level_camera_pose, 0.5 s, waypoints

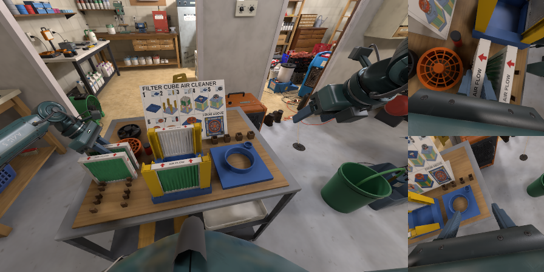R 292 221 328, -3 84 55, 100 -1 6, 70. L -363 416 384, 46 88 9, 19 0 -98, 20. Base. Head -4 41. Camera 549, 0 66 75, 100 0 0
R573555332497584555600499506070 L409604346546588509519500402020 B500500500 E500500

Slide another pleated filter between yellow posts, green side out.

L410592346545588511523500403018
